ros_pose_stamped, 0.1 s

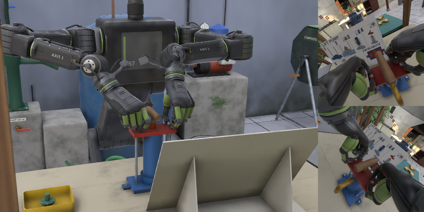R 528 -166 177, 1 18 -98, 88 46 10, 5, tips 18 34 105, 18 64 106, 6 43 72, -10 41 64, -21 40 58. L 532 -65 180, -1 -21 -98, -100 -5 3, 10, tips 17 -29 106, 18 -65 108, 6 -43 74, -10 -41 64, -22 -40 58. Base. Camera 1591 -519 612, -89 35 -30, 36 93 1
right_pose: {position: {x: 0.5276, y: -0.1657, z: 0.1775}, orientation: {x: -0.512, y: -0.854, z: -0.082, w: 0.041}}
right_gripper: {position: 0.0049}
right_thumb: {thumb_x: 0.0185, thumb_y: 0.0336, thumb_z: 0.1047}
right_index: {index_x: 0.0178, index_y: 0.0635, index_z: 0.1065}
right_middle: {middle_x: 0.0063, middle_y: 0.0434, middle_z: 0.0715}
right_ring: {ring_x: -0.0102, ring_y: 0.0406, ring_z: 0.0639}
right_little: {little_x: -0.0212, little_y: 0.0396, little_z: 0.0575}
left_pose: {position: {x: 0.5319, y: -0.0652, z: 0.1799}, orientation: {x: 0.722, y: -0.684, z: 0.066, w: 0.080}}
left_gripper: {position: 0.0103}
left_thumb: {thumb_x: 0.0174, thumb_y: -0.0289, thumb_z: 0.1061}
left_index: {index_x: 0.0175, index_y: -0.0651, index_z: 0.1078}
left_middle: {middle_x: 0.0058, middle_y: -0.0432, middle_z: 0.0735}
left_ring: {ring_x: -0.0101, ring_y: -0.0406, ring_z: 0.0637}
left_little: {little_x: -0.0220, little_y: -0.0397, little_z: 0.0582}
base: {forward: 0.0000, left: 0.0000, turn_left: 0.000}

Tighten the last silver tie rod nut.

right_pose: {position: {x: 0.5290, y: -0.1665, z: 0.1751}, orientation: {x: -0.420, y: -0.903, z: -0.088, w: 0.035}}
right_gripper: {position: 0.0011}
right_thumb: {thumb_x: 0.0177, thumb_y: 0.0323, thumb_z: 0.1052}
right_index: {index_x: 0.0181, index_y: 0.0597, index_z: 0.1063}
right_middle: {middle_x: 0.0063, middle_y: 0.0434, middle_z: 0.0717}
right_little: {little_x: -0.0207, little_y: 0.0391, little_z: 0.0576}
left_pose: {position: {x: 0.5327, y: -0.0664, z: 0.1798}, orientation: {x: 0.858, y: -0.504, z: 0.045, w: 0.092}}
left_gripper: {position: 0.0094}
left_thumb: {thumb_x: 0.0173, thumb_y: -0.0308, thumb_z: 0.1061}
left_index: {index_x: 0.0175, index_y: -0.0624, index_z: 0.1078}
left_middle: {middle_x: 0.0057, middle_y: -0.0434, middle_z: 0.0739}
left_ring: {ring_x: -0.0102, ring_y: -0.0407, ring_z: 0.0651}
left_little: {little_x: -0.0217, little_y: -0.0396, little_z: 0.0584}
base: {forward: 0.0000, left: -0.0001, turn_left: 0.000}
